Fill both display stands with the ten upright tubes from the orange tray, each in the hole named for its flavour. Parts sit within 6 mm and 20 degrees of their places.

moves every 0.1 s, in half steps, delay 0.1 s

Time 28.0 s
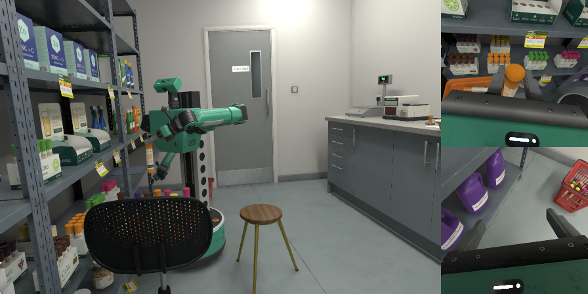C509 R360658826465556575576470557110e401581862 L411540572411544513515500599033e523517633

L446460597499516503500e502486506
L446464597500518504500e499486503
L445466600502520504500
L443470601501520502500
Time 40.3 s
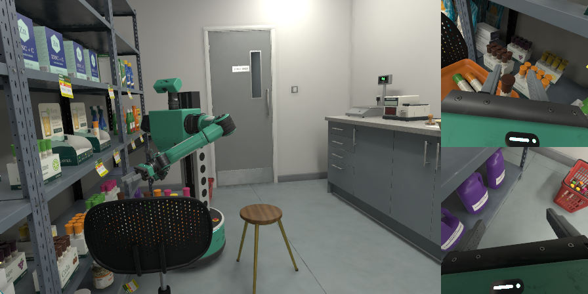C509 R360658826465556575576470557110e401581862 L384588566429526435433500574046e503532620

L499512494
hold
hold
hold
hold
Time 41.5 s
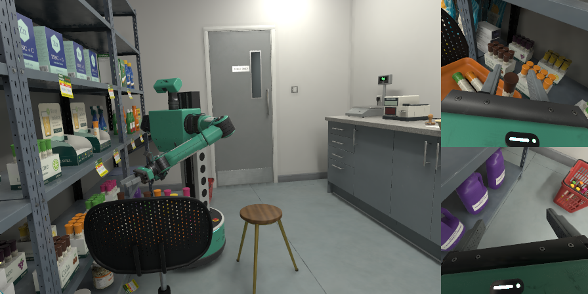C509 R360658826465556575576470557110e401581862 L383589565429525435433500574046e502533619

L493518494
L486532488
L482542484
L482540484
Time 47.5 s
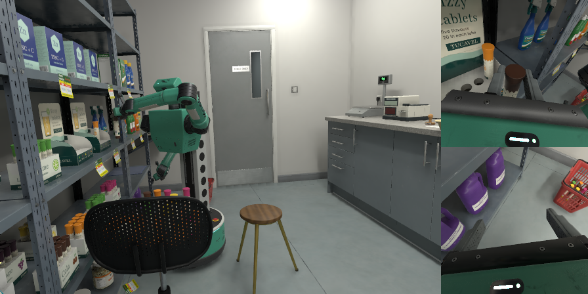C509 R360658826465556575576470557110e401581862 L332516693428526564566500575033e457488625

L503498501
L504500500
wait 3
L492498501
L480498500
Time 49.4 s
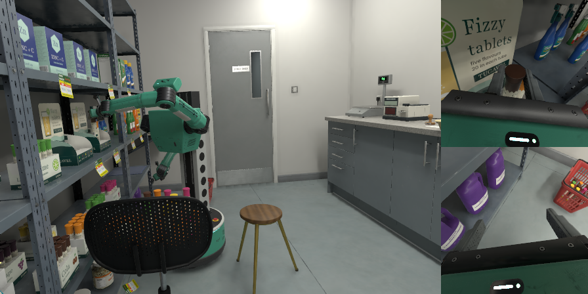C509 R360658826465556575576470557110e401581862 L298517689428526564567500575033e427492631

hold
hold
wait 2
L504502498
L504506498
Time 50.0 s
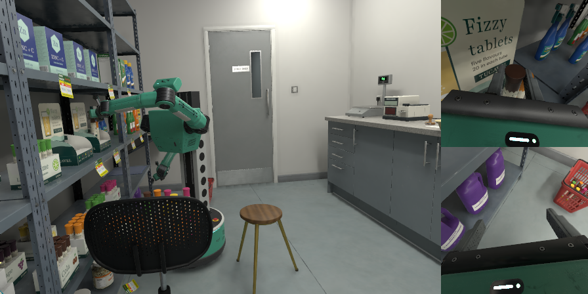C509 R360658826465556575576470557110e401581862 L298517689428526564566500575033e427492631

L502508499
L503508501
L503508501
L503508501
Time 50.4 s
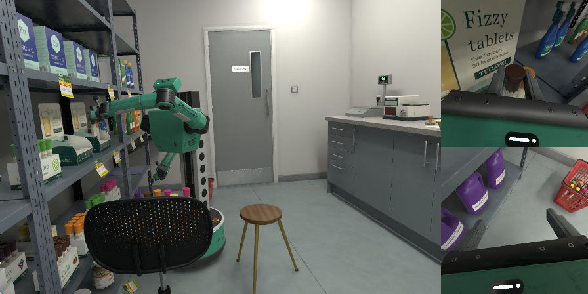C509 R360658826465556575576470557110e401581862 L298519689428526564566500575033e427494630

L500508500
L501508502
L503508501
L503508501
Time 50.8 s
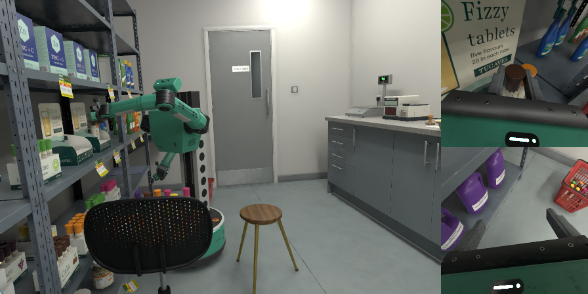C509 R360658826465556575576470557110e401581862 L298521689428526564566500575033e426495630

L503508501
L503510501
L503510501
L503508501
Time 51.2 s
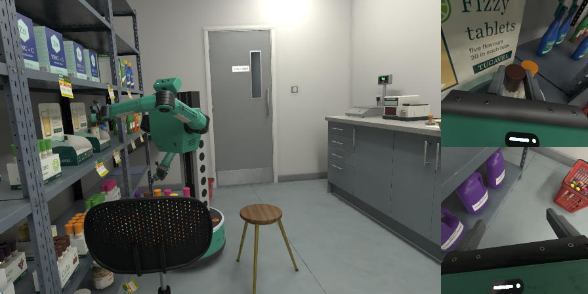C509 R360658826465556575576470557110e401581862 L298524689428526564566500575033e426497629

L503508501
L503508501
hold
hold
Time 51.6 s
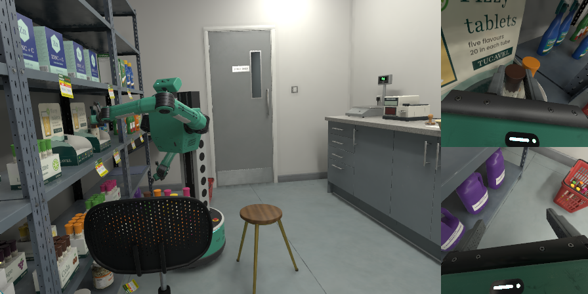C509 R360658826465556575576470557110e401581862 L298525689428526564566500575033e426498628

hold
L501498502500500500513
hold
hold
L503498501
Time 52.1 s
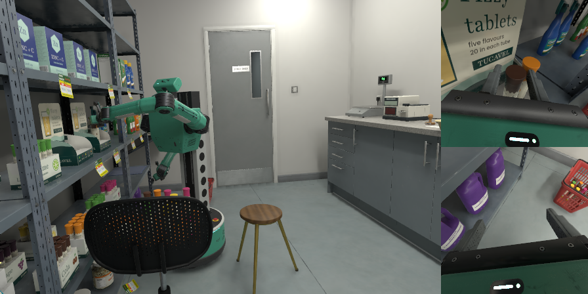C509 R360658826465556575576470557110e401581862 L298525689428526564566500575046e426498629

L507496497
L514492492
L525484487
L536478487
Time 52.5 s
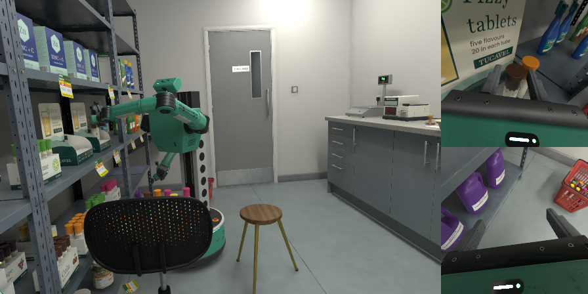C509 R360658826465556575576470557110e401581862 L300524687428526564566500575046e428497628

L552476489
L567478500e561472491
L581482507e572472491
L592488513e581482487
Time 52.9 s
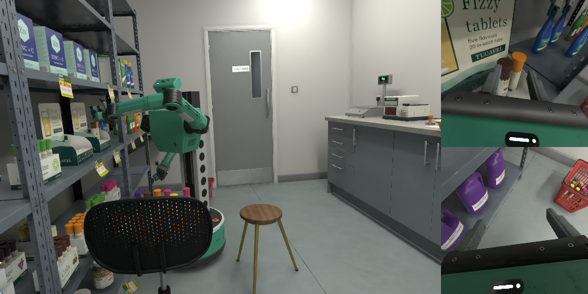C509 R360658826465556575576470557110e401581862 L313520687428526564566500575046e441492626

L600496505
L605500496500498500500
L605506481499496498500
L605510466499496498500
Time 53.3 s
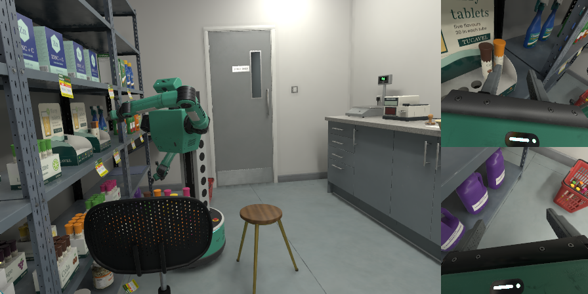C509 R360658826465556575576470557110e401581862 L334520686426526562565500576046e461492622

L601512452500494500500
L598516443500494500500e616522503
L591518437500494500500e613522510
L586520433499492498500
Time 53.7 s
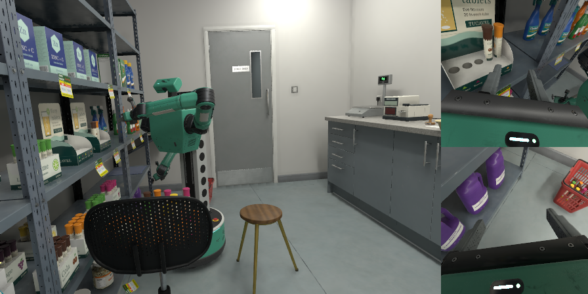C509 R360658826465556575576470557110e401581862 L355523674423526559561500579046e486496623

L584522427499492498500
L581520424500492500500
L580524422500490500500e594538527
L577524421499490498500
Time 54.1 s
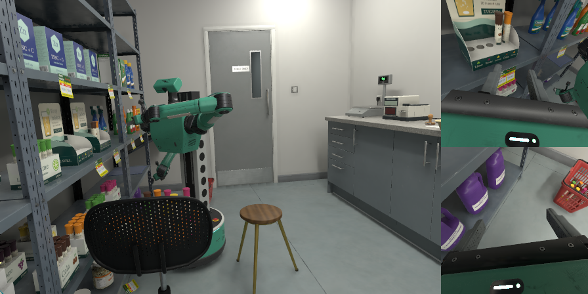C509 R360658826465556575576470557110e401581862 L372528659420526554556500583046e508504627

L575524422497490499500
L572526419499488498500
L569526418500488500500e569544534
L569526416500488500500
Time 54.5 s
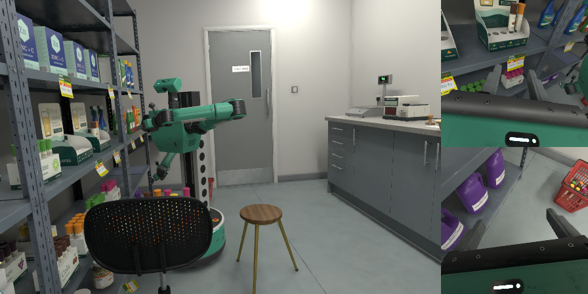C509 R360658826465556575576470557110e401581862 L388534642416526547548500587046e524514634

L567528417500488500500
L567530417499488498500
L566530415499486498500
L564530416499486498500
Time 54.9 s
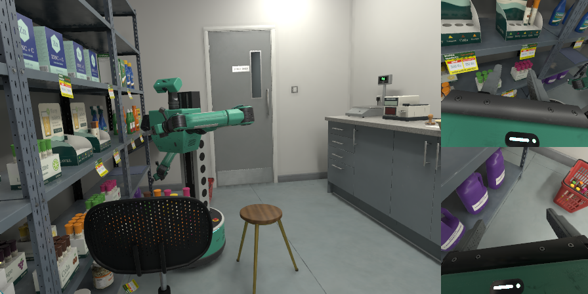C509 R360658826465556575576470557110e401581862 L402540624412526539540500592046e534523641

L562532415500486500500
L562532415498488501500
L561534413498488501500
L559534414500488500500
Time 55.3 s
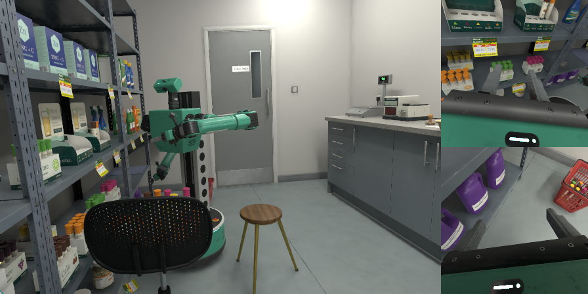C509 R360658826465556575576470557110e401581862 L415547605408526530532501595046e539529645

L557536415500488500500
L557538415499488498500
L556540413499488498500
L554540414500490500500
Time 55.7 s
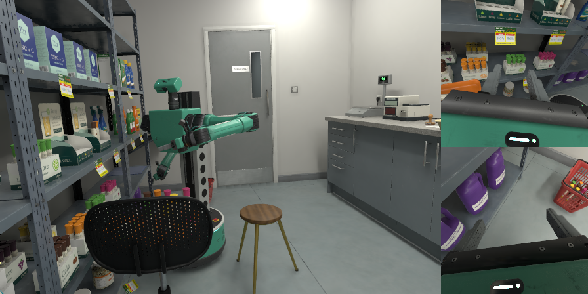C509 R360658826465556575576470557110e401581862 L429557584406526522523500597046e539531644

L553544414500490500500
L551546415500490500500
L549548416500490500500
L547552417499490498500e461498464
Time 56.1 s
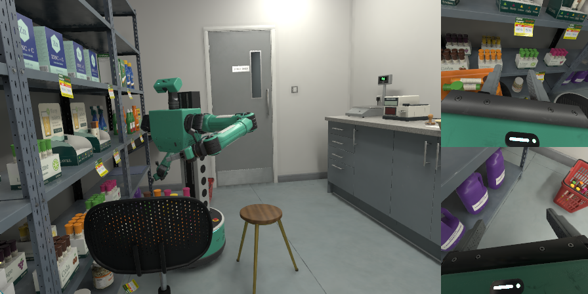C509 R360658826465556575576470557110e401581862 L439566568405526516517500599046e533531639

L543558418499492498500e451504458
L539564423498492501500e443512453
L532570432498492501500
L520566446
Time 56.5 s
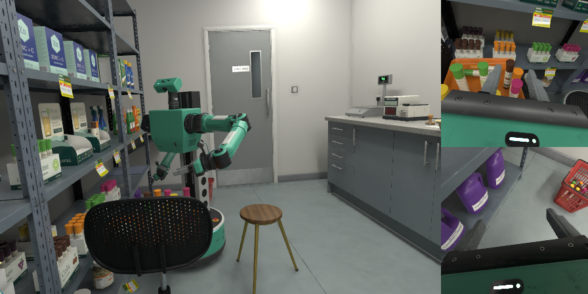C509 R360658826465556575576470557110e401581862 L448580552404526511511500599046e522533630

L511554465500496500500
L503538481
L501520493
L499506498
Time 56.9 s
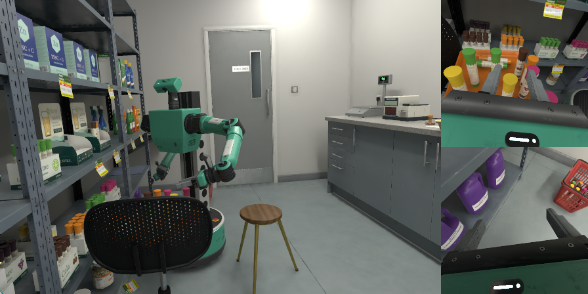C509 R360658826465556575576470557110e401581862 L449589546404526510510500600046e515538626

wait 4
L499496503
hold
hold
L499496503
hold
hold
L494504502
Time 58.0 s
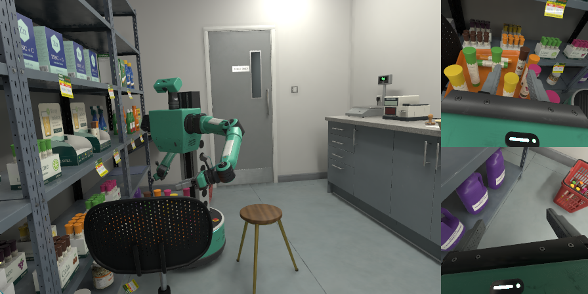C509 R360658826465556575576470557110e401581862 L449589546404526509510500600046e515538626

L491512504
L484524504
L479530502
L476536504
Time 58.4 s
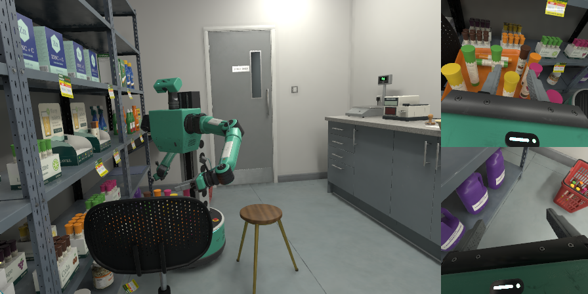C509 R360658826465556575576470557110e401581862 L447593546404526509510500600046e513541624

L476534504499500498500
L480528504e480508489
L484518504
L491512504
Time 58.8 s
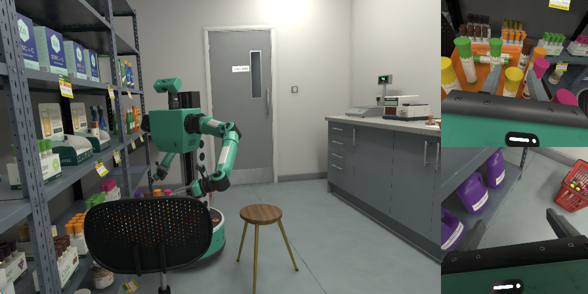C509 R360658826465556575576470557110e401581862 L443600547404527509510500600046e509543623

L494508502
hold
hold
hold
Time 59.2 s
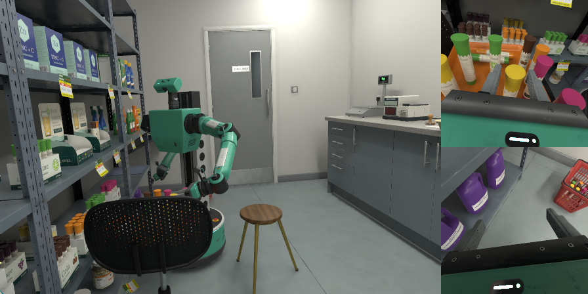C509 R360658826465556575576470557110e401581862 L442601547404527509510500600046e509543622

L499496503500500500482
hold
hold
hold
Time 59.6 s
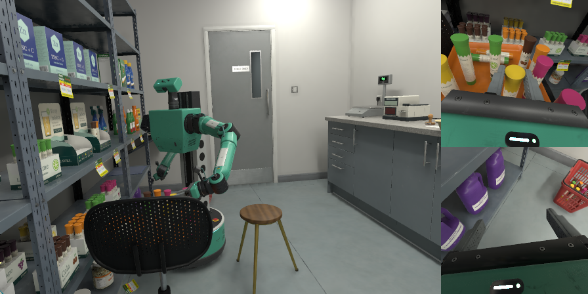C509 R360658826465556575576470557110e401581862 L442601547404527509510500600033e509543622

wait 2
L502488504
L502474504
L501450502
L499430503
L499408503498504501500
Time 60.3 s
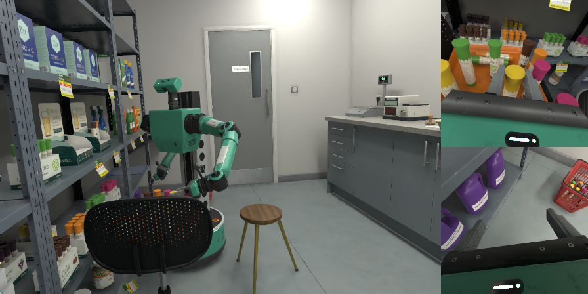C509 R360658826465556575576470557110e401581862 L442595547404527509510500600033e512539624

L502396504498506501500
L502388504500506500500
L499388507500506500500
L493392514500508500500
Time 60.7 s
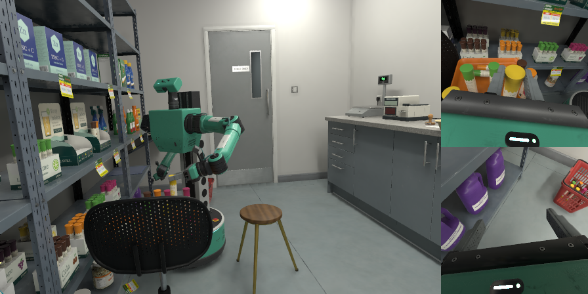C509 R360658826465556575576470557110e401581862 L442574547404527513513500599033e517531626

L482400525500508500500
L469408544501508502500
L458418564501508502500
L450428576500508500500
